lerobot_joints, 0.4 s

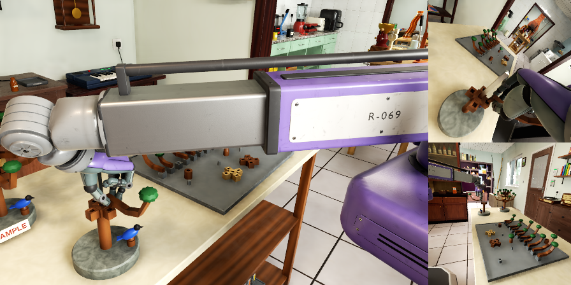R joints -60 85 191 -34 -110 125, 450 464 167, 4 -8 -100, 35 -93 9, 7, tips 15 36 121, 24 59 122, 5 58 122, -8 29 64, -17 31 56. Torso joints 706. Base. Camera -75 624 531, 72 -55 -42, -59 -81 5
{"j1.pos": -59.5, "j2.pos": 85.0, "j3.pos": 190.8, "j4.pos": -34.1, "j5.pos": -110.4, "j6.pos": 124.5, "grip.pos": 8, "thumb_x.pos": 15.1, "thumb_y.pos": 36.5, "thumb_z.pos": 121.3, "index_x.pos": 23.5, "index_y.pos": 59.2, "index_z.pos": 122.0, "middle_x.pos": 5.4, "middle_y.pos": 58.0, "middle_z.pos": 122.1, "ring_x.pos": -7.6, "ring_y.pos": 29.0, "ring_z.pos": 63.9, "little_x.pos": -17.0, "little_y.pos": 31.4, "little_z.pos": 56.1, "t1.pos": 706.4, "forward.pos": 0.0, "left.pos": 0.0, "turn_left.pos": 0.0}

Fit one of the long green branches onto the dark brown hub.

{"j1.pos": -59.4, "j2.pos": 84.2, "j3.pos": 191.8, "j4.pos": -34.0, "j5.pos": -109.5, "j6.pos": 123.5, "grip.pos": 0, "thumb_x.pos": 15.3, "thumb_y.pos": 50.7, "thumb_z.pos": 115.3, "index_x.pos": 22.5, "index_y.pos": 53.0, "index_z.pos": 120.2, "middle_x.pos": 5.2, "middle_y.pos": 48.5, "middle_z.pos": 117.4, "ring_x.pos": -7.8, "ring_y.pos": 29.2, "ring_z.pos": 63.0, "little_x.pos": -16.6, "little_y.pos": 31.4, "little_z.pos": 56.7, "t1.pos": 706.4, "forward.pos": 0.0, "left.pos": 0.0, "turn_left.pos": 0.0}
